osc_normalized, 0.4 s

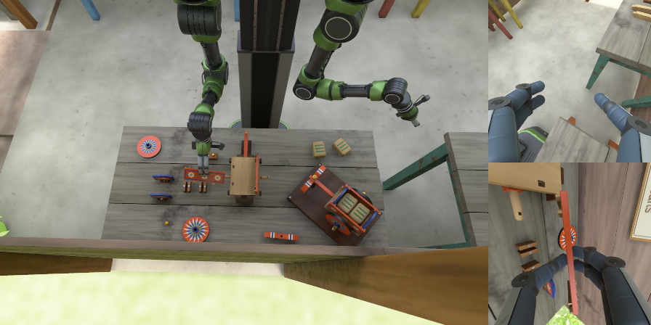R 448 -247 205, 75 -1 -66, 66 7 75, 2, tips 0 -9 144, 12 10 146, -12 10 146. L 172 624 234, -36 55 -76, 90 42 -12, 73, tips 0 46 145, 12 -45 146, -12 -44 146. Base. Camera 811 -57 1302, -35 -2 -94, -2 100 -2

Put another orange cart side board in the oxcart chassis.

[-0.027, 0.213, 0.075, 0.389, 0.025, -0.588, 1.00, 0.000, -0.003, 0.006, 0.000, 0.000, 0.000, 0.000, -0.008, -0.002, 0.000, 0.000, 0.000, 0.000, 0.000, 0.000, -0.17, 0.000, 0.000, 0.000, 0.000, 0.000, 0.000, 0.000, 0.000, 0.000, 0.000, 0.000, 0.000]
